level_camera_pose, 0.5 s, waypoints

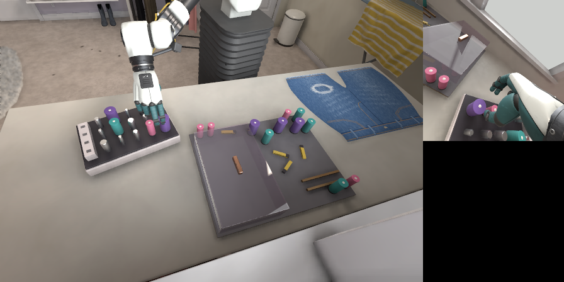R -134 475 429, 2 100 -3, 26 -3 -96, 46, tips 15 17 124, 24 78 125, 6 77 125, -10 41 65, -22 39 59. Base. Camera 621, 6 82 57, 100 -8 0
R466619357502600497526497404046t500500500i500500500m500500500r500500500l500500500 B500500500

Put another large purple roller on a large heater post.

R515622364501600499558499419046r500499501
